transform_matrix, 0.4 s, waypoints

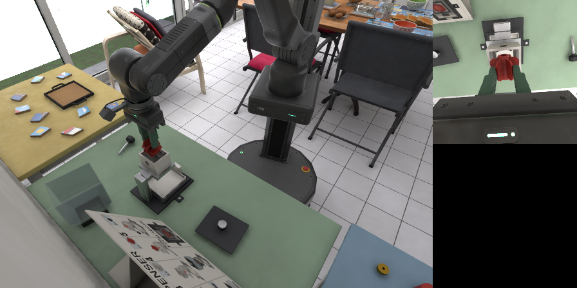R 602 -299 222, 0 0 -100, -31 -95 0, 28. Camera 1022 73 724, -66 -27 -70, -36 93 -1
matrix: 0.951 -0.308 0.002 0.602 -0.308 -0.951 -0.003 -0.299 0.003 0.002 -1.000 0.222; gripper: 0.028

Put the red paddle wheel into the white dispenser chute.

matrix: 0.951 -0.308 0.002 0.602 -0.308 -0.951 -0.003 -0.299 0.003 0.003 -1.000 0.199; gripper: 0.000
